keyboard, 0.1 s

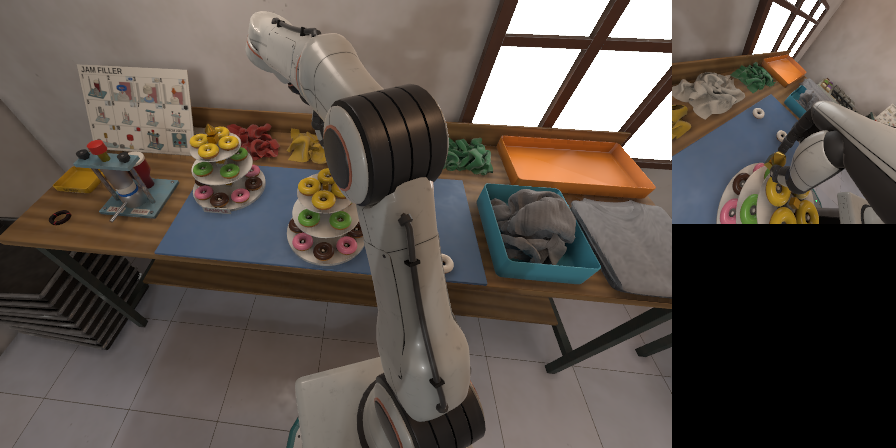R 8 468 662, 0 100 0, 99 0 11, 14, tips 21 40 177, 23 85 178, 9 65 89, -14 61 79, -31 60 72. Base. Camera 726, 0 76 65, 100 0 0

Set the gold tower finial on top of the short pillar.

> a7 r8 s19 x14
